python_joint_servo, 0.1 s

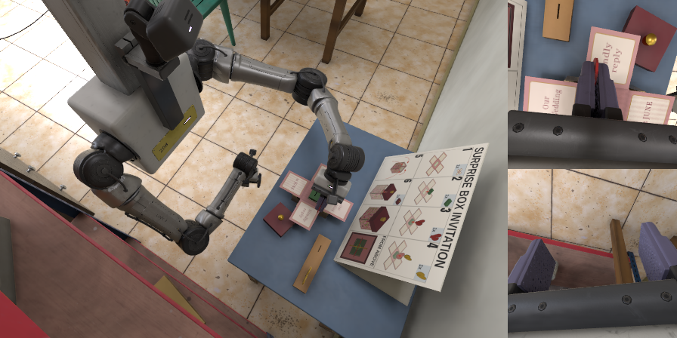R joints 36 5 -84 103 39 -100 154, 279 90 600, -4 0 -100, 90 44 -3, 94. L joints 76 26 -69 83 -84 74 -38, 599 41 885, 1 -56 -83, -100 0 -1, 2. Torso joints 185. Base. Camera 591 -287 1687, -26 37 -89, 85 52 -4
right.servo_j([0.630, 0.085, -1.458, 1.791, 0.685, -1.741, 2.689])
right.gripper.move(0.094)
left.servo_j([1.320, 0.462, -1.210, 1.451, -1.472, 1.297, -0.662])
left.gripper.move(0.002)
torso.move(0.185)
base.move(0.000, 0.000, 0.000)

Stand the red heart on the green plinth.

right.servo_j([0.630, 0.087, -1.458, 1.792, 0.685, -1.742, 2.689])
left.servo_j([1.296, 0.565, -1.194, 1.564, -1.448, 1.312, -0.654])
left.gripper.move(0.000)
